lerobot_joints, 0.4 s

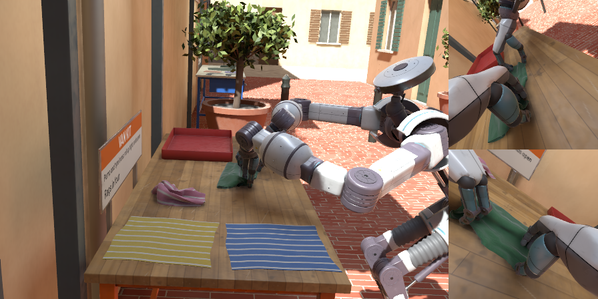R joints 125 37 -87 114 51 -85 80, 767 -34 872, 5 0 -100, 100 -5 5, 48, tips 21 24 153, 30 92 155, 6 93 154. L joints 109 46 -62 90 105 -78 -47, 783 163 872, 0 -3 -100, -5 100 -3, 35, tips 22 -31 153, 30 -86 154, 6 -87 154. Torso joints 270. Base. Camera 881 1900 1459, 0 -97 -26, -100 -2 4
{"right_j1.pos": 125.0, "right_j2.pos": 37.0, "right_j3.pos": -86.8, "right_j4.pos": 113.9, "right_j5.pos": 50.5, "right_j6.pos": -85.3, "right_j7.pos": 80.5, "right_grip.pos": 41, "right_thumb_x.pos": 21.4, "right_thumb_y.pos": 23.8, "right_thumb_z.pos": 153.1, "right_index_x.pos": 29.9, "right_index_y.pos": 92.5, "right_index_z.pos": 154.6, "right_middle_x.pos": 5.6, "right_middle_y.pos": 92.8, "right_middle_z.pos": 154.3, "left_j1.pos": 108.7, "left_j2.pos": 45.7, "left_j3.pos": -61.7, "left_j4.pos": 90.1, "left_j5.pos": 105.3, "left_j6.pos": -78.2, "left_j7.pos": -46.9, "left_grip.pos": 29, "left_thumb_x.pos": 21.6, "left_thumb_y.pos": -31.5, "left_thumb_z.pos": 152.7, "left_index_x.pos": 30.0, "left_index_y.pos": -85.9, "left_index_z.pos": 154.1, "left_middle_x.pos": 6.1, "left_middle_y.pos": -86.9, "left_middle_z.pos": 154.0, "t1.pos": 270.5, "forward.pos": 0.0, "left.pos": 0.0, "turn_left.pos": 0.0}

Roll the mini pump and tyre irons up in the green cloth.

{"right_j1.pos": 124.8, "right_j2.pos": 37.0, "right_j3.pos": -87.0, "right_j4.pos": 113.6, "right_j5.pos": 50.2, "right_j6.pos": -85.0, "right_j7.pos": 80.3, "right_grip.pos": 30, "right_thumb_x.pos": 22.3, "right_thumb_y.pos": 34.9, "right_thumb_z.pos": 151.1, "right_index_x.pos": 29.9, "right_index_y.pos": 85.1, "right_index_z.pos": 153.6, "right_middle_x.pos": 5.6, "right_middle_y.pos": 89.6, "right_middle_z.pos": 153.2, "left_j1.pos": 108.7, "left_j2.pos": 45.7, "left_j3.pos": -61.7, "left_j4.pos": 90.1, "left_j5.pos": 105.2, "left_j6.pos": -78.2, "left_j7.pos": -46.9, "left_grip.pos": 25, "left_thumb_x.pos": 21.4, "left_thumb_y.pos": -35.1, "left_thumb_z.pos": 151.8, "left_index_x.pos": 30.0, "left_index_y.pos": -83.2, "left_index_z.pos": 153.3, "left_middle_x.pos": 6.1, "left_middle_y.pos": -83.4, "left_middle_z.pos": 153.7, "t1.pos": 270.3, "forward.pos": 0.1, "left.pos": 0.0, "turn_left.pos": 0.0}
